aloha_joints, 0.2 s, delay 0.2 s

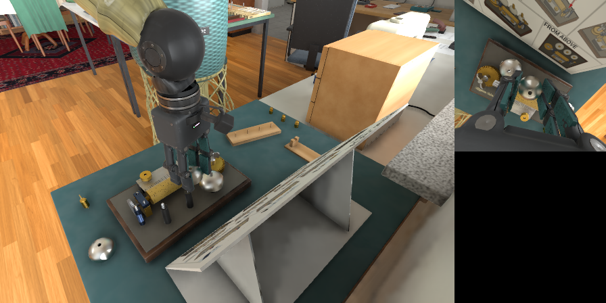R joints 134 34 29 104 -57 -55 11, 743 -266 136, 0 1 -100, 46 -89 -1, 41. Torso joints 576. Base. Camera 1069 -358 470, -67 35 -65, 47 88 -1
[2.333, 0.601, 0.504, 1.811, -0.989, -0.965, 0.199, 0.36, 0.576, 0.000, 0.000, 0.000]

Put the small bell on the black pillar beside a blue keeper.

[2.330, 0.677, 0.462, 1.764, -1.015, -0.988, 0.069, 0.31, 0.576, 0.000, 0.000, 0.000]
